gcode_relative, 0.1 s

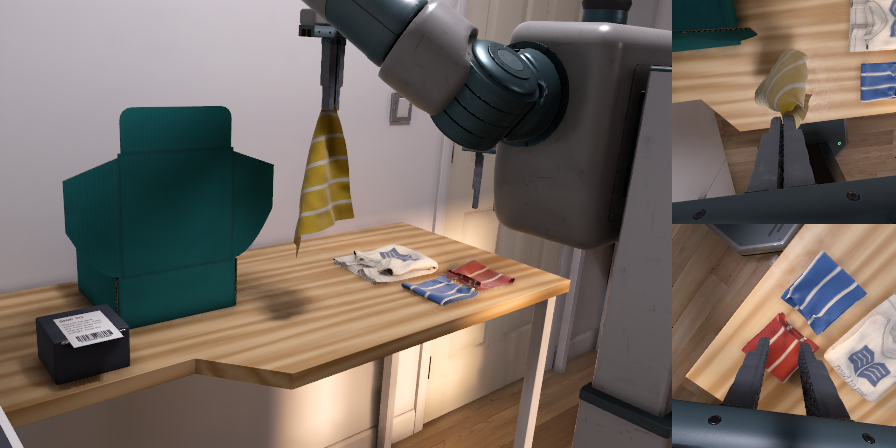R 414 -293 208, 0 0 -100, 86 50 0, 34. L 509 107 430, 0 0 -100, -2 -100 0, 2. Base. Camera -420 916 547, 71 -65 -27, -66 -75 6

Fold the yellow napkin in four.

T2 G91 G1 X2.3 Y-9.2 Z-1.4 A0.1 B-0.2 C4.2 S4.8
